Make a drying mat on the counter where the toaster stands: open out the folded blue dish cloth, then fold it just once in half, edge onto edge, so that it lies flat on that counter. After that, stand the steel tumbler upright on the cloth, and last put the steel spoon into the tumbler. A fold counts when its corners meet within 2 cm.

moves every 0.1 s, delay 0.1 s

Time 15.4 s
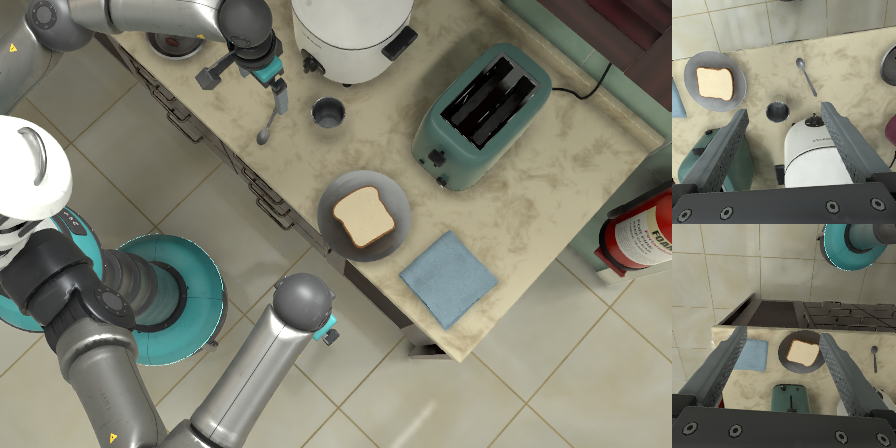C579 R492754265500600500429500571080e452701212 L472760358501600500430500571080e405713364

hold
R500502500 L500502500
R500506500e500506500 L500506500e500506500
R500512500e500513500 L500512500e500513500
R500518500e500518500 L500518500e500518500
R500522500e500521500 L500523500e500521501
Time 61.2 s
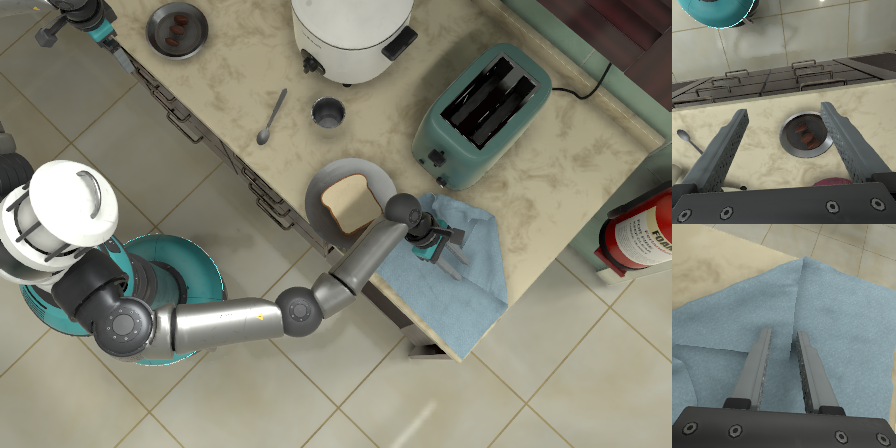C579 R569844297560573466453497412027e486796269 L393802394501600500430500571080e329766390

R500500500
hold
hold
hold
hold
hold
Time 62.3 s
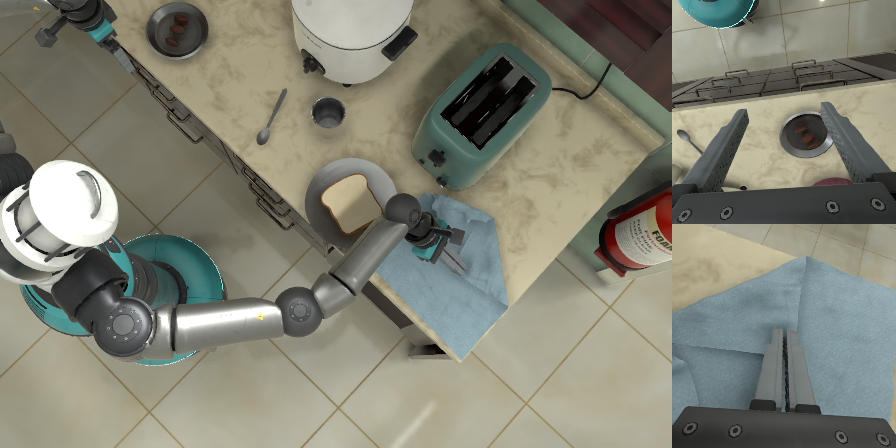C579 R569844297560573466453497412000e486796269 L393802394501600500430500571080e329766390

hold
R500499500
R502494500
R505487501
R509479502
R513473503
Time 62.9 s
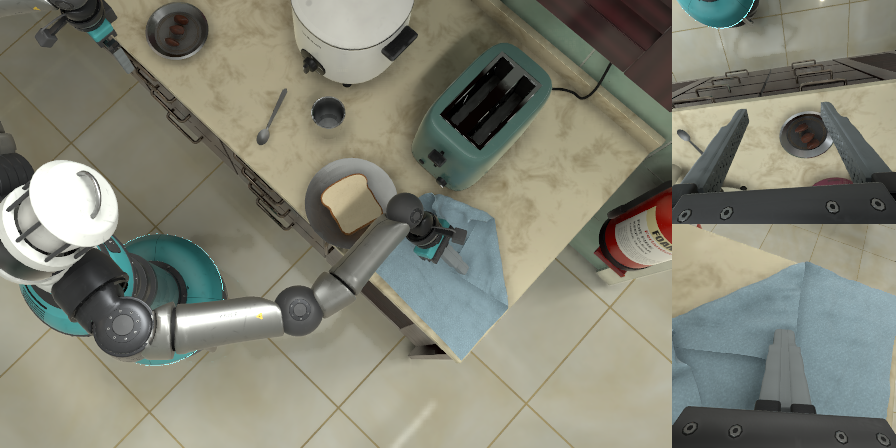C579 R571840297560573466453497412000e486793272 L393802394501600500430500571080e329766390

R513477502
R511484502
R509488501500500500500
R508488502
R505490500e486489537
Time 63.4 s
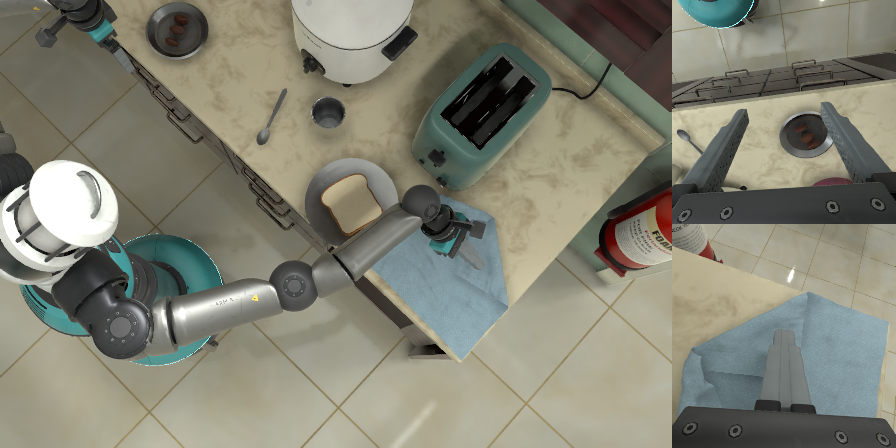C579 R576831298559573466453497412000e484788281 L393802394501600500430500571080e329766390

Re490493524
R500499499
hold
hold
R500504501500499499526e509507478
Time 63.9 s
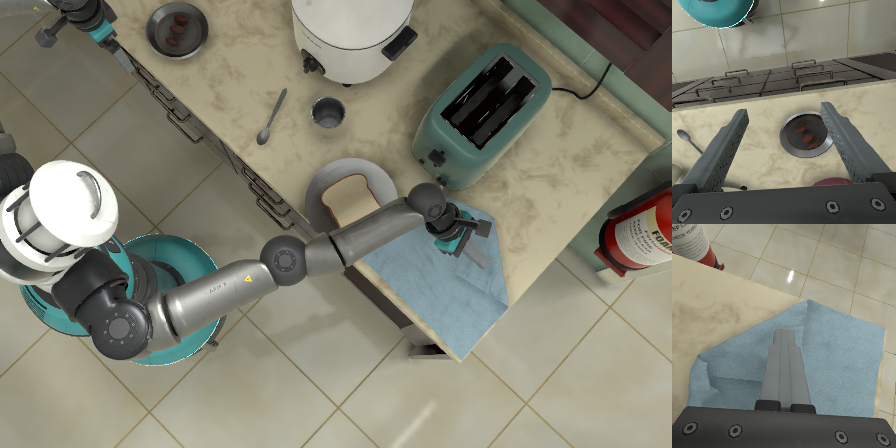C579 R578828298559573466453497412000e480785291 L393802394501600500430500571080e329766390

R497509499e516510461
R495511496500499499500e512510463
R492513497500497499500e509511466
R489520497500496498500
R487523494499496497500
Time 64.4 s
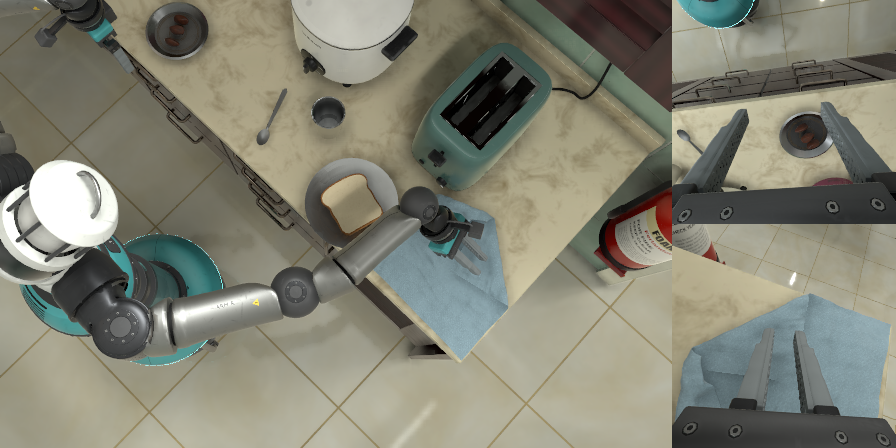C579 R575833297562571468457498410026e486792271 L393802394501600500430500571080e329766390

R487522496499496498500
R491515498500497499500
R496507499
hold
hold
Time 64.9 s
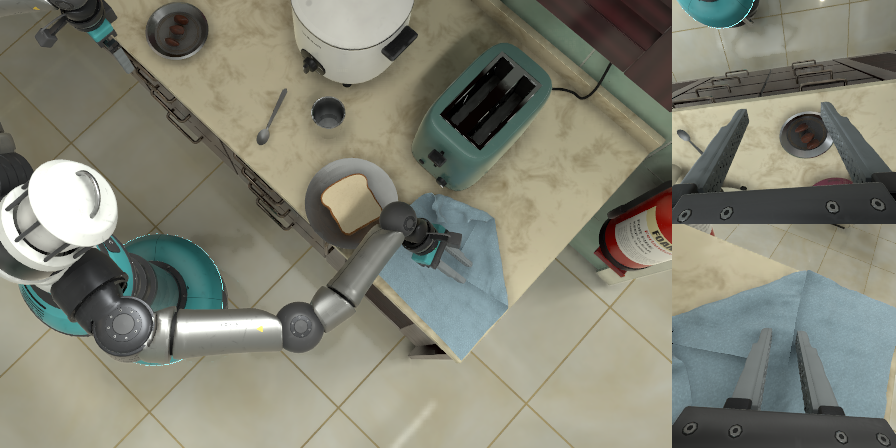C579 R570841295566569470461498408026e487795262 L393802394501600500429500571080e329766390

hold
hold
R500502500
R500504500
R500505500
R500504500
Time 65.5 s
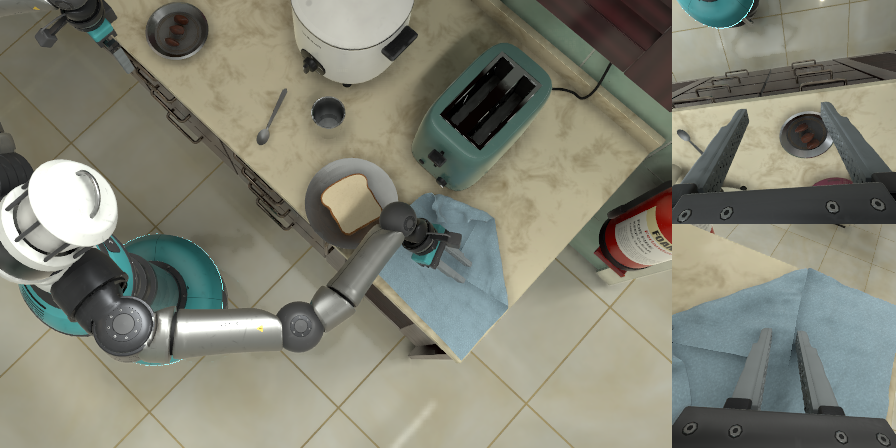C579 R571843295566569470461498408026e487796263 L393802394501600500430500571080e329766390

R500505500
R500505500
R500505500
R500500500
hold
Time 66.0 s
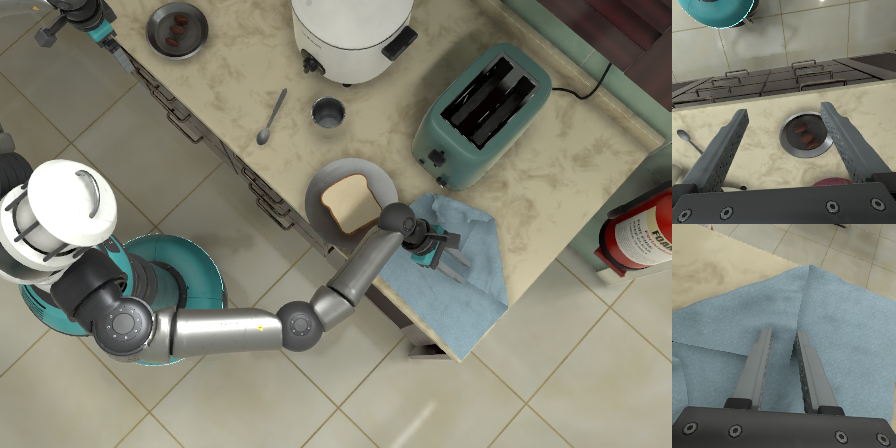C579 R571844295566569470461498408026e486796263 L392802394501600500430500571080e329766390

hold
hold
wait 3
R500501500500500500474
hold
hold
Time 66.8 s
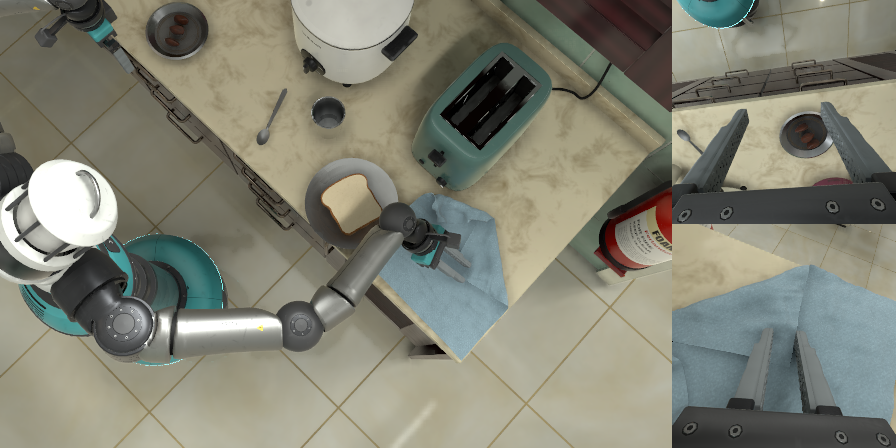C579 R571844295566569471461498408014e486796263 L393802394501600500429500571080e329766390

hold
hold
hold
R500500500
R501496500
R503492500
